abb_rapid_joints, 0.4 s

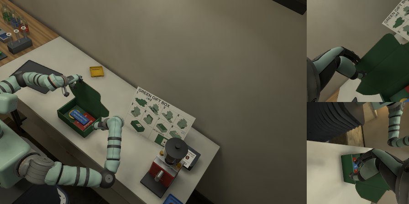R joints 47 59 -26 100 137 -102 -55, 466 -210 1021, 33 17 -93, -52 85 -3, 30, tips 12 18 104, 18 61 106, 4 61 105. L joints 77 29 -40 111 73 -134 112, 534 30 1168, 37 0 -93, -93 1 -37, 31, tips 13 -17 105, 18 -61 106, 3 -61 105. Torso joints 280. Base. Camera -137 -731 2316, 59 24 -77, 57 -80 19
T_ROB_R: MoveAbsJ [47.3,58.9,-26.2,100.2,137.3,-102.0,-55.2], vmax, fine, tool0;
T_ROB_R: g_MoveTo 30.5;
T_ROB_R: Set_thumb [12.4,18.0,104.4];
T_ROB_R: Set_index [17.7,61.1,105.6];
T_ROB_R: Set_middle [3.7,60.9,105.4];
T_ROB_L: MoveAbsJ [76.7,28.9,-40.4,110.5,73.1,-133.7,112.0], vmax, fine, tool0;
T_ROB_L: g_MoveTo 31.2;
T_ROB_L: Set_thumb [12.5,-17.3,104.6];
T_ROB_L: Set_index [18.1,-60.7,105.7];
T_ROB_L: Set_middle [3.4,-61.4,105.4];
Set_torso [280.3];
Set_base [0.0,0.0,0.0];

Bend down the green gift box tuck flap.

T_ROB_R: MoveAbsJ [47.3,59.0,-26.2,100.4,137.3,-101.9,-55.1], vmax, fine, tool0;
T_ROB_R: g_MoveTo 30.7;
T_ROB_R: Set_thumb [12.6,18.0,105.2];
T_ROB_L: MoveAbsJ [76.4,28.8,-41.5,101.8,62.8,-119.5,100.6], vmax, fine, tool0;
T_ROB_L: g_MoveTo 30.8;
T_ROB_L: Set_thumb [12.5,-17.8,104.7];
T_ROB_L: Set_index [18.0,-61.2,105.9];
T_ROB_L: Set_middle [3.4,-61.7,105.4];
Set_base [-0.1,0.2,0.0];
